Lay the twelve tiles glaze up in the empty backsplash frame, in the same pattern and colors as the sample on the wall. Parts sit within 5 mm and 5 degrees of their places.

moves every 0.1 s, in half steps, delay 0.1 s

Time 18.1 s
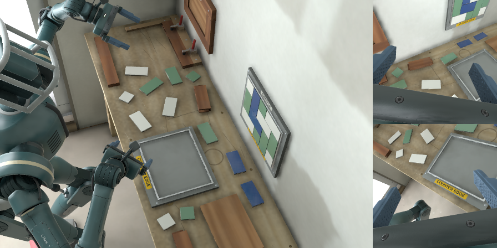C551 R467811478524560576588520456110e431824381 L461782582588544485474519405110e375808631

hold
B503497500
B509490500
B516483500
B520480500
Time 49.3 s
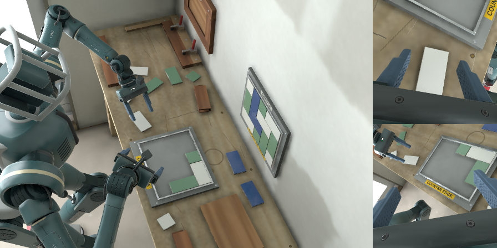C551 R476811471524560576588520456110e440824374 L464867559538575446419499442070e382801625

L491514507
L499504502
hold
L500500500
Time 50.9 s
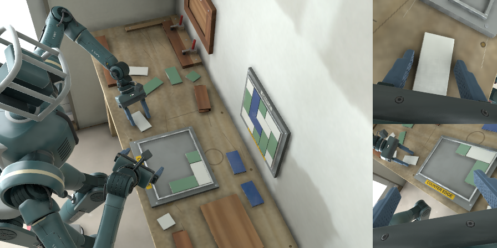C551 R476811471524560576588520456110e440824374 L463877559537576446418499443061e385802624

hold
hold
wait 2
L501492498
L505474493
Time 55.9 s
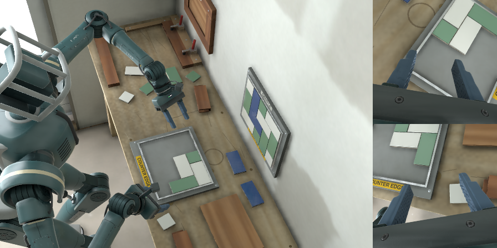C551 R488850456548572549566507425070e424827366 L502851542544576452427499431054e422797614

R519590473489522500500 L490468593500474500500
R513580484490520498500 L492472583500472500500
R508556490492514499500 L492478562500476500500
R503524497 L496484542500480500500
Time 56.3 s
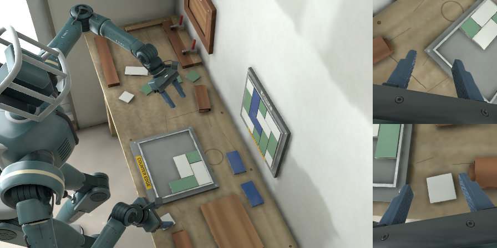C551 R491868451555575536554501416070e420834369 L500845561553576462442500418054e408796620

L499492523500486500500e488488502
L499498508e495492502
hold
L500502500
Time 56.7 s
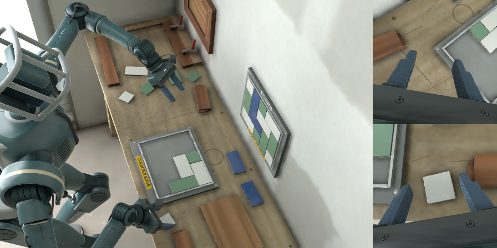C551 R492869451556576535553500415070e420836370 L500843565556576466449500414054e404795622

hold
hold
R506512500500498500489
R512524503
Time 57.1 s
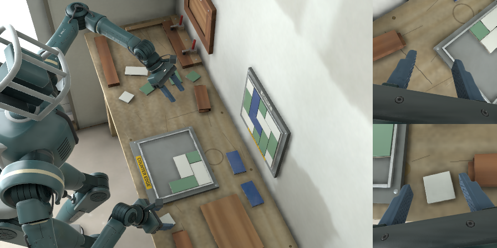C551 R492870451555576535553500415070e420836370 L500843565556576466449500414054e404795622

R509528504500498500500
R506522502
R504516502
R502510501
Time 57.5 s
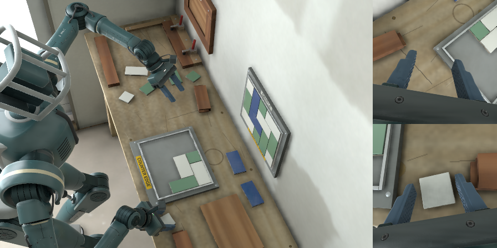C551 R494875451555576535554500416059e420838371 L500843565556576466449500414054e404795622

hold
hold
R500500500500500500480
hold
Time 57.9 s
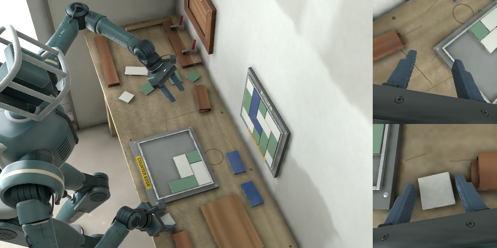C551 R494876452555576535554500416059e420839372 L500843565556576466449500414054e404795622

hold
hold
R500496500
R498482506
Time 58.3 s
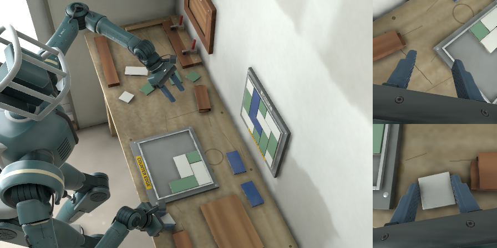C551 R494876452555576535554500416048e420839372 L500843565556576466449500414054e404795622

R497466514501504498500
R493460534501510498500
R489462554500514500500
R483472575500514500500
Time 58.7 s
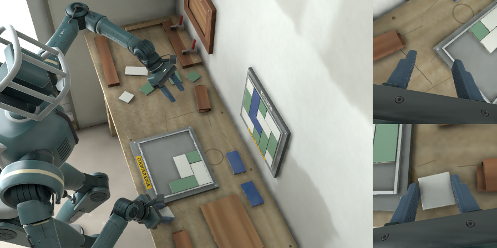C551 R493869457557575533550500413048e422841374 L500843565556576466449500414054e404795622

R478484591500514500500
R479496589500516500500
R481502579500516500500e561518574
R486508557500512500500e576470531
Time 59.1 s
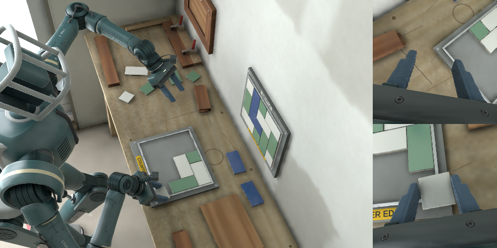C551 R488867475560575526540500408048e432854394 L500843565556576466449500414054e404795622

R492512536500510500500e572450508
R496512516e541464499
Re516484498
hold
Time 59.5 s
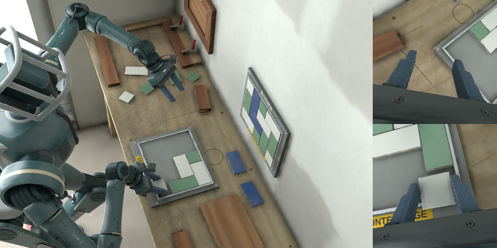C551 R487868482562575522534500406048e445848398 L500843565556576466449500414054e404795622

R500500500
hold
R512506498
R523514496
R521516496
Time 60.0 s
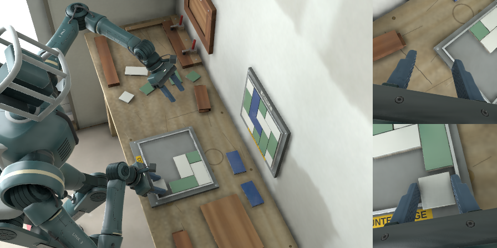C551 R488869482562575522534500406048e446847397 L500843565556576466449500414054e404795622

R512512496
R506510496
R504510495
hold
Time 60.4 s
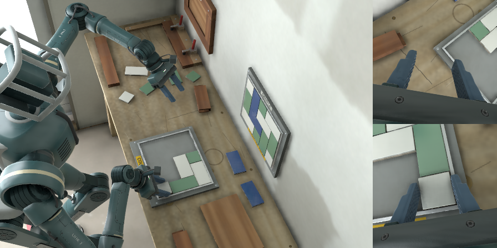C551 R491872481562575522534500406048e445847396 L500843565556576466449500414054e404795622

hold
R501502498500502500510
R501502498500502500506
hold
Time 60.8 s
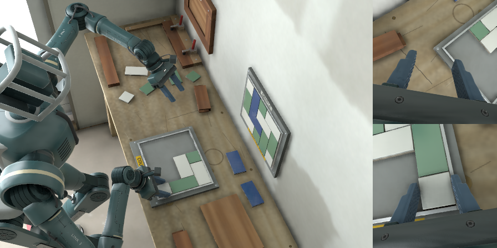C551 R491872481562575522534500406052e445847396 L500843565556576466449500414054e404795622

hold
R502496501
R506484500500498500500
R519470501501498498540
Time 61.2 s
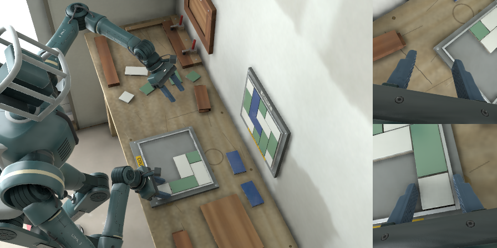C551 R491872480562575522533500406054e445847396 L500843565556576466449500414054e404795622

R539466501502498496540
R560472501502500496540
R580480500502500496540
R598486499502500496537
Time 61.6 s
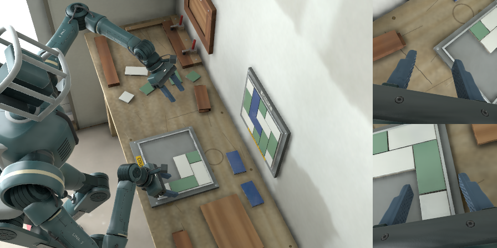C551 R499866480563574523534500406073e448844397 L500843565556576466449500414054e404795622

R607492498502500496500
R607496498502498494500
R608498499502498494500e528478522
R608498499502500494500
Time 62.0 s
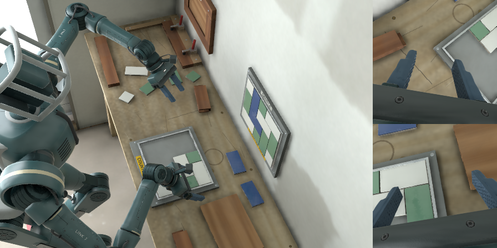C551 R522864480565572524535500406109e454840401 L500843565556576466449500414054e404795622

R610498499502500494500
R608500499502500494500
R608502499500500494500
R604508499500498494500
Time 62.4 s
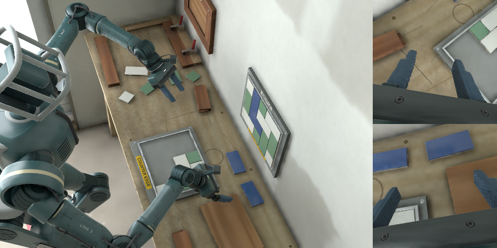C551 R545864479568569525535500406110e460836409 L500843565556576467449500414054e404795622

R591514498
R572518499502500496500
R549522501502500494500
R528520500
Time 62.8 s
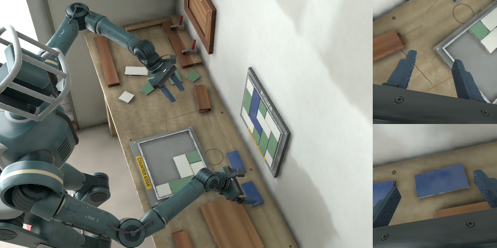C551 R565867479569567526535500407110e466831420 L500843565556576467449500414054e404795622

R511512500
hold
hold
R505514504500498500500
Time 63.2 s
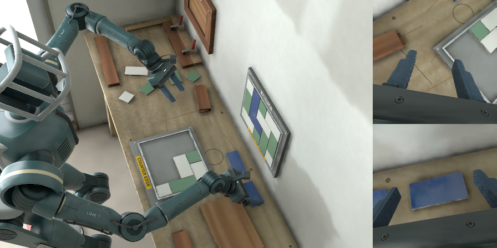C551 R569869479571566527536500407110e467831424 L500843565556576466449500414054e404795622

R509526506500496500500
R509526506500496500500
R506522502
R501516503500498500500
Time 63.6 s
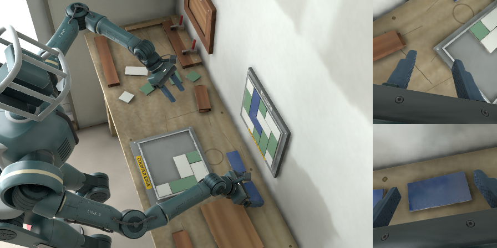C551 R570873480570566528538499407110e467831427 L500843565556576466449500414054e404795622

R499510502
R501504498
hold
hold
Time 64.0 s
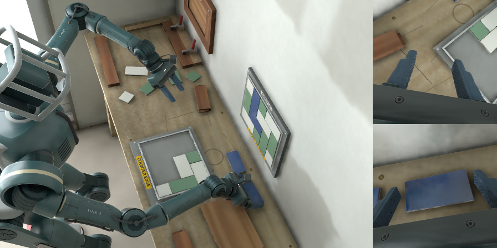C551 R570876480570566529539499408110e467832428 L500843565556576466449500414054e404795622

R500500500500500500479
hold
hold
hold
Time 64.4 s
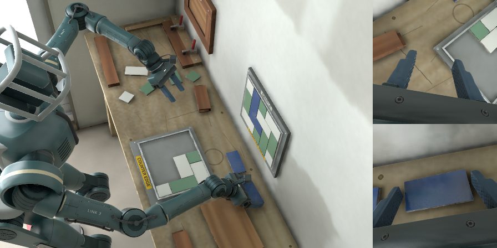C551 R570876480570566529539499408099e467832428 L500843565556576466449500414054e404795622

R499496502
R497480503500496500500
R491462505500490500500
R480454513500478500500
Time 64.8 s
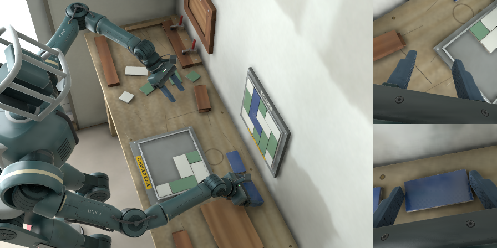C551 R570874480569566529540499408098e467831427 L500843565556576466449500414054e404795622

R468456526500468500500
R453468535500464500500
R442480541500462500500
R436490545500462500500
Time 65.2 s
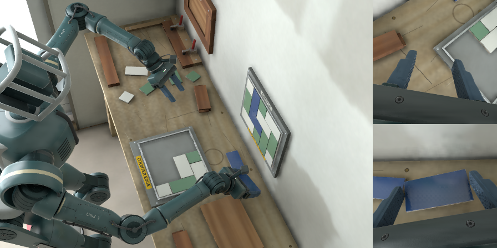C551 R563865485562566543557499418098e467830420 L500843565556576466449500414054e404795622

R436494547500462500500
R433500548500462500500
R431502548500462500500
R434500547500464500500
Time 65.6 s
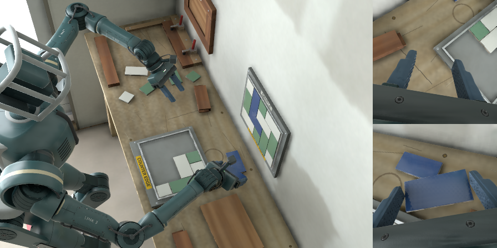C551 R549864495548566558578499438098e465832416 L500843565556576466449500414054e404795622

R433500548501462503500
R433500548501462503500
R434498547500462500500
R431500548500462500500
